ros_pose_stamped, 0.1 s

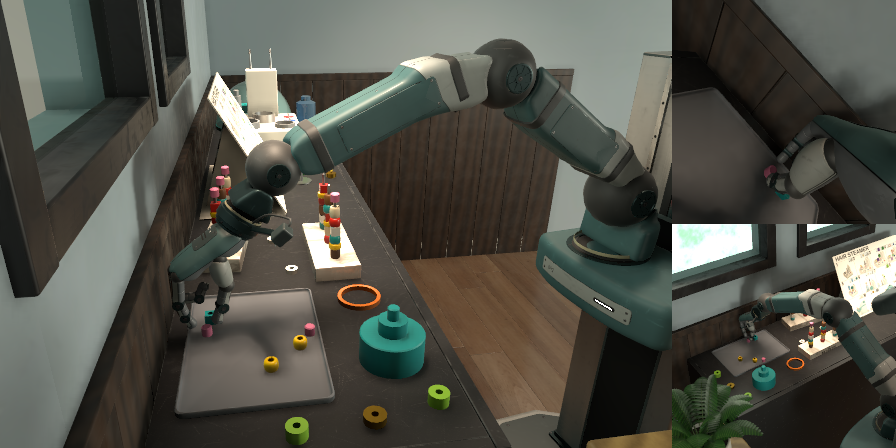R 780 8 33, 0 0 -100, 100 -1 0, 9, tips 15 29 124, 15 64 126, 6 43 74. Base. Camera 802 690 454, -28 -88 -39, -95 31 0
pose: {position: {x: 0.7796, y: 0.0080, z: 0.0326}, orientation: {x: -0.711, y: -0.704, z: 0.001, w: 0.001}}
gripper: {position: 0.0094}
thumb: {thumb_x: 0.0151, thumb_y: 0.0295, thumb_z: 0.1244}
index: {index_x: 0.0151, index_y: 0.0642, index_z: 0.1257}
middle: {middle_x: 0.0064, middle_y: 0.0435, middle_z: 0.0742}
base: {forward: 0.0000, left: 0.0000, turn_left: 0.000}

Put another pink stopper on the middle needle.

pose: {position: {x: 0.7787, y: 0.0084, z: 0.0235}, orientation: {x: -0.711, y: -0.703, z: 0.001, w: 0.000}}
gripper: {position: 0.0096}
thumb: {thumb_x: 0.0152, thumb_y: 0.0294, thumb_z: 0.1244}
index: {index_x: 0.0154, index_y: 0.0634, index_z: 0.1256}
middle: {middle_x: 0.0064, middle_y: 0.0436, middle_z: 0.0737}
